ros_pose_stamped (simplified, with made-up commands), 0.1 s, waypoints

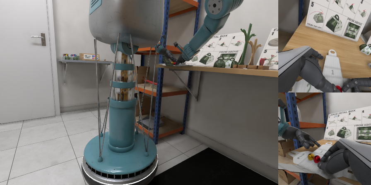R 391 -46 791, 8 79 -60, 94 14 30, 0, tips 18 39 123, 16 59 124, 6 44 72. L 444 27 816, -1 -85 -53, -92 -20 34, 72, tips 16 12 123, 15 -106 124, 6 -44 74. Base. Camera -378 -714 785, 56 80 -21, 83 -56 5
right_pose: {position: {x: 0.3908, y: -0.0460, z: 0.7914}, orientation: {x: -0.534, y: -0.719, z: -0.381, w: 0.229}}
right_gripper: {position: 0.0000}
right_thumb: {thumb_x: 0.0184, thumb_y: 0.0391, thumb_z: 0.1227}
right_index: {index_x: 0.0163, index_y: 0.0588, index_z: 0.1243}
right_middle: {middle_x: 0.0060, middle_y: 0.0436, middle_z: 0.0717}
left_pose: {position: {x: 0.4440, y: 0.0265, z: 0.8156}, orientation: {x: 0.730, y: -0.482, z: 0.263, w: 0.407}}
left_gripper: {position: 0.0720}
left_thumb: {thumb_x: 0.0155, thumb_y: 0.0124, thumb_z: 0.1228}
left_index: {index_x: 0.0153, index_y: -0.1057, index_z: 0.1237}
left_middle: {middle_x: 0.0063, middle_y: -0.0436, middle_z: 0.0740}
base: {forward: 0.0000, left: 0.0000, turn_left: 0.000}

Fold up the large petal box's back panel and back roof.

right_pose: {position: {x: 0.3905, y: -0.0456, z: 0.7882}, orientation: {x: -0.543, y: -0.714, z: -0.369, w: 0.244}}
right_gripper: {position: 0.0032}
right_thumb: {thumb_x: 0.0153, thumb_y: 0.0336, thumb_z: 0.1242}
right_index: {index_x: 0.0153, index_y: 0.0603, index_z: 0.1252}
right_middle: {middle_x: 0.0060, middle_y: 0.0436, middle_z: 0.0728}
left_pose: {position: {x: 0.4444, y: 0.0021, z: 0.8156}, orientation: {x: 0.734, y: -0.476, z: 0.258, w: 0.409}}
left_gripper: {position: 0.0718}
left_thumb: {thumb_x: 0.0148, thumb_y: 0.0123, thumb_z: 0.1228}
left_index: {index_x: 0.0154, index_y: -0.1057, index_z: 0.1238}
left_middle: {middle_x: 0.0063, middle_y: -0.0435, middle_z: 0.0738}
base: {forward: 0.0002, left: -0.0003, turn_left: 0.000}
